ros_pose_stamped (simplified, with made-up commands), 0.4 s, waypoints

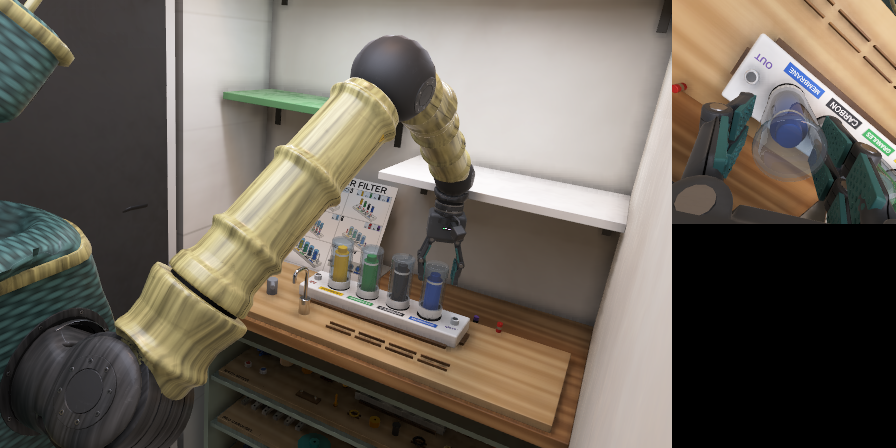R 842 -408 986, 1 0 -100, -29 96 0, 63. Base. Camera -315 -625 1479, 87 36 -33, 41 -91 9
pose: {position: {x: 0.8423, y: -0.4084, z: 0.9858}, orientation: {x: -0.148, y: 0.989, z: -0.001, w: 0.004}}
gripper: {position: 0.0631}
base: {forward: 0.0000, left: 0.0000, turn_left: 0.000}

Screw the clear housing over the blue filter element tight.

pose: {position: {x: 0.8412, y: -0.4073, z: 0.9846}, orientation: {x: -0.402, y: 0.916, z: 0.000, w: 0.004}}
